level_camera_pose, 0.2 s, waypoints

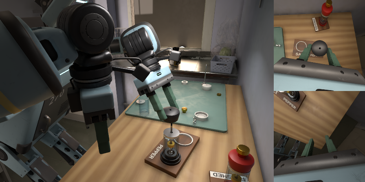R -80 230 292, 0 100 0, 29 0 -96, 39. L 76 267 450, 37 87 -34, -67 0 -74, 52. Base. Camera 1272, -2 41 91, 100 5 0
R480558323500600500529500404039 L519567363537587466433500426052 B500500500

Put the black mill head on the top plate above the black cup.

L520577362537586466433500426047
